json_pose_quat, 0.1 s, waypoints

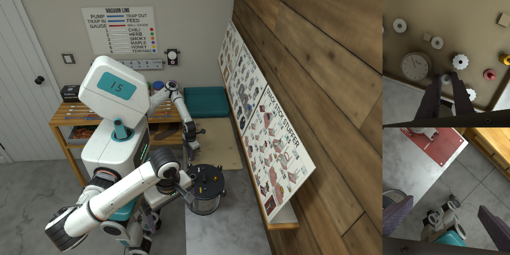R 359 -338 1294, 0 0 -100, -72 -70 0, 128. L 324 292 866, 0 0 -100, 66 -75 0, 20. Base. Camera 481 -702 1997, -11 75 -66, 99 15 -1
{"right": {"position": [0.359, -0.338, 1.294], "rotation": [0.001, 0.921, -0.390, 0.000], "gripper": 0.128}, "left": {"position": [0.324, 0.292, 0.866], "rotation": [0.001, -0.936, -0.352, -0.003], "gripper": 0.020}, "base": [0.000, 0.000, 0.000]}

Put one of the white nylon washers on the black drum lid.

{"right": {"position": [0.359, -0.338, 1.295], "rotation": [-0.002, 0.922, -0.387, -0.002]}, "left": {"position": [0.334, 0.282, 0.914], "rotation": [0.002, -0.936, -0.352, -0.004], "gripper": 0.000}}
